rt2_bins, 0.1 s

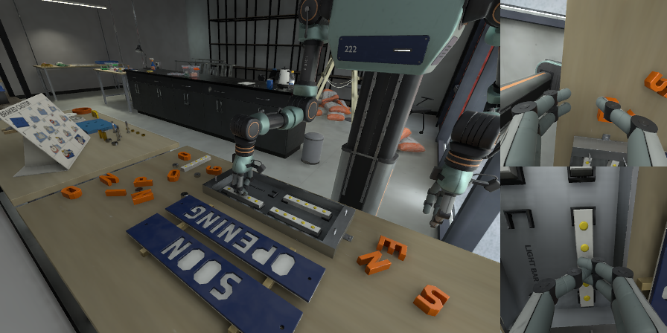R 416 -227 34, 3 0 -100, 99 14 2, 0, tips 0 3 140, 12 -1 142, -12 0 142. L 210 271 105, 0 0 -100, 97 23 0, 36, tips 0 27 145, 12 -26 147, -12 -26 147. Base. Camera 880 238 479, -65 -61 -46, -69 72 3

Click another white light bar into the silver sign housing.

0 129 128 138 128 128 128 255 128 128 128 128 128 128 128 128 128 129 128 128 128 128 128 182 128 128 128 128 128 128 128 128 128 128 128 128
